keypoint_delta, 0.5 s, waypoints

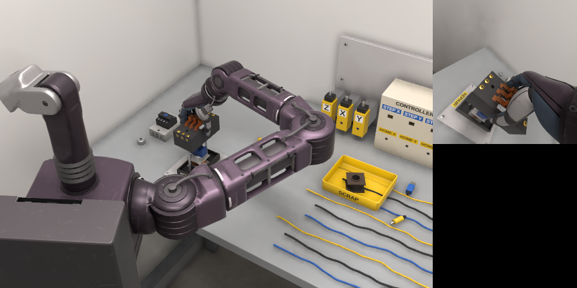R -88 909 1180, 0 100 0, -81 0 59, 53, tips 14 6 105, 18 72 105, 4 72 105, -11 71 102, -22 71 92. Base. Camera 1042, -3 63 77, 100 4 0

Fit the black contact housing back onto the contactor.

R500516500488500508512500492t498524496i500488499m500493499r500497500l500498500 B500500500
